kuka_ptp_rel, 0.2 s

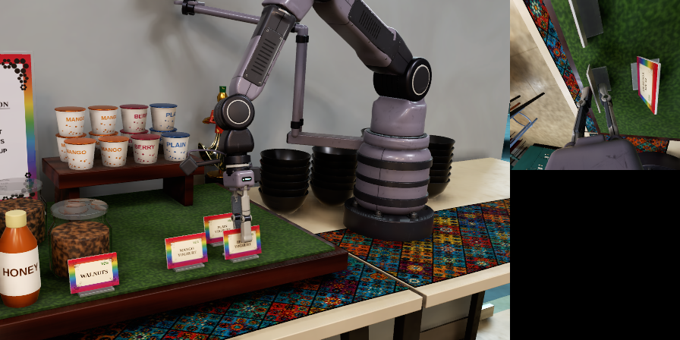R joints 34 54 95 28 30 -13, 429 -238 856, 18 16 -97, -69 -69 -24, 12. Camera 1342 -11 1203, -94 -22 -25, -23 97 4

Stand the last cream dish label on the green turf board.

GRIP(27.0)
